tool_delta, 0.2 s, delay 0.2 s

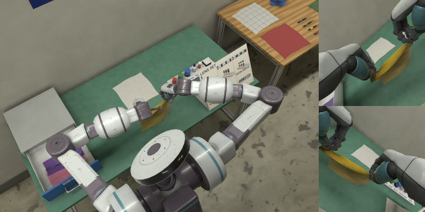R -16 1512 1001, 0 100 0, -66 0 75, 0, tips 23 62 150, 30 80 153, 6 55 152. L -172 1512 903, 0 100 1, 40 1 -92, 0, tips 20 -47 154, 30 -63 155, 6 -59 154. Base. Camera 1742, -4 85 53, 100 5 0

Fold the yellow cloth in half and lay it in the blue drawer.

R528523446500500499500t499508497i500495498m500499499 L465488446500500500500t503476491i498514495m501504498 B500500500
